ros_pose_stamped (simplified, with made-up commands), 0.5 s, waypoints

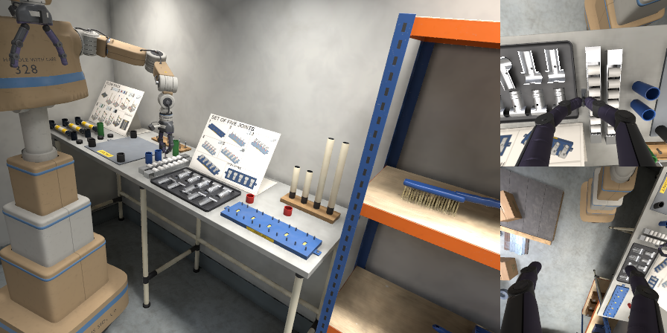R 364 -188 533, 0 0 -100, 0 100 0, 126, tips 0 -74 146, 0 74 147. L 417 312 124, -1 0 -100, -97 26 1, 1, tips 0 9 145, 0 -9 146. Base. Camera 1274 -826 670, -32 86 -39, 91 39 10
right_pose: {position: {x: 0.3642, y: -0.1883, z: 0.5326}, orientation: {x: 0.000, y: -1.000, z: 0.001, w: 0.000}}
right_gripper: {position: 0.1261}
right_thumb: {thumb_x: 0.0000, thumb_y: -0.0744, thumb_z: 0.1461}
right_index: {index_x: 0.0000, index_y: 0.0736, index_z: 0.1467}
left_pose: {position: {x: 0.4174, y: 0.3123, z: 0.1244}, orientation: {x: 0.609, y: -0.793, z: -0.002, w: 0.004}}
left_gripper: {position: 0.0011}
left_thumb: {thumb_x: 0.0000, thumb_y: 0.0092, thumb_z: 0.1454}
left_index: {index_x: 0.0000, index_y: -0.0085, index_z: 0.1460}
base: {forward: 0.0000, left: 0.0000, turn_left: 0.000}

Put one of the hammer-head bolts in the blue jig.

right_pose: {position: {x: 0.3642, y: -0.1883, z: 0.5326}, orientation: {x: 0.000, y: -1.000, z: 0.000, w: 0.000}}
left_pose: {position: {x: 0.4374, y: 0.2860, z: 0.1224}, orientation: {x: 0.612, y: -0.791, z: 0.001, w: 0.000}}
left_gripper: {position: 0.0000}
left_thumb: {thumb_x: 0.0000, thumb_y: 0.0034, thumb_z: 0.1431}
left_index: {index_x: 0.0000, index_y: 0.0008, index_z: 0.1419}
base: {forward: -0.0001, left: 0.0001, turn_left: -0.001}
